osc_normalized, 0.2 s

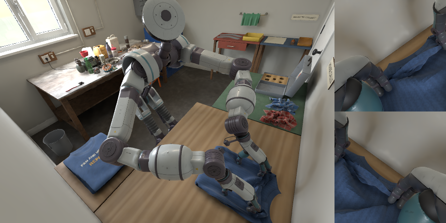R 808 -404 32, 5 0 -100, 100 8 5, 82, tips 21 5 152, 30 107 155, 6 107 154. L 807 -215 28, 4 -1 -100, -100 6 -4, 81, tips 21 -7 153, 30 -108 154, 6 -109 154. Base. Camera 779 -790 797, -50 59 -63, 80 60 -8

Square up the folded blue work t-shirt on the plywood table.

[0.024, 0.003, 0.002, 0.000, 0.000, 0.000, -0.53, 0.000, -0.012, 0.002, 0.000, 0.016, 0.000, 0.000, 0.029, 0.000, 0.024, -0.003, 0.004, 0.000, 0.000, 0.000, -0.68, 0.004, 0.031, -0.006, -0.001, -0.029, -0.005, 0.000, -0.033, -0.005, 0.000, 0.000, 0.000]
